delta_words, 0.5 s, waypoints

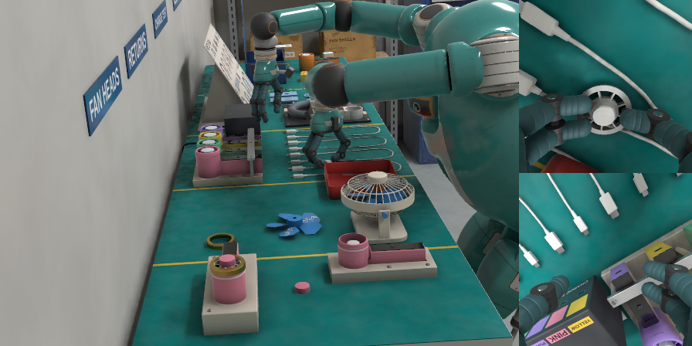R -7 546 1955, 1 100 0, -48 0 -88, 70, tips 0 -44 144, 12 43 145, -12 43 145. L 138 654 1822, -1 100 -1, 86 1 52, 24, tips 0 21 129, 12 -20 131, -12 -20 131. Base. Camera 661, -2 34 94, 100 6 0

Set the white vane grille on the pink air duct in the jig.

R right 0 close 1t500500500i500500500m500500500 L right 0 close 13t500494500i500508500m500508500
